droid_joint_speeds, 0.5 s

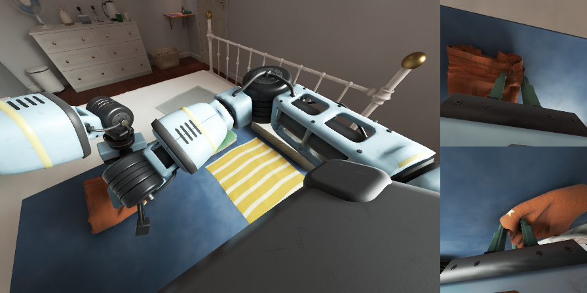R joints 122 10 -101 110 -123 74 -75, 481 58 820, 45 18 -87, -7 98 17, 30. L joints 131 8 -113 72 -81 80 67, 586 68 817, 3 18 -98, 10 -98 -18, 32. Torso joints 334. Base. Head -31 49. Camera 204 -41 1232, 56 -34 -75, -52 -85 0

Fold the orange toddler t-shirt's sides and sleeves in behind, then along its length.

[-0.04, 0.05, 0.02, 0.03, -0.06, -0.09, 0.04, 0.79, 0.00, -0.06, -0.04, -0.06, 0.00, 0.09, -0.01, 0.76, 0.000, 0.000, 0.000, 0.000, 0.00, 0.00]
